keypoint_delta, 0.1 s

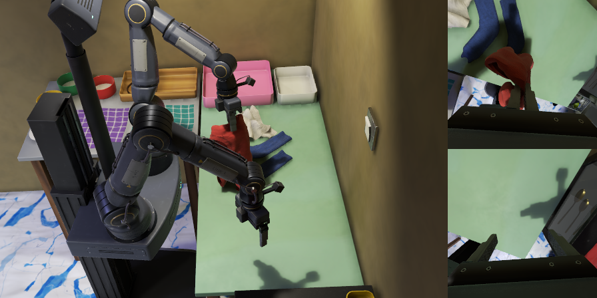R 16 1197 922, 0 100 -1, 52 -1 -86, 99. L -36 1111 1301, 7 98 -18, 36 -19 -91, 7. Base. Camera 1368, -4 68 73, 100 6 0

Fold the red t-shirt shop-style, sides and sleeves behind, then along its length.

R500500500 L503494548502502510501500500 B500500500
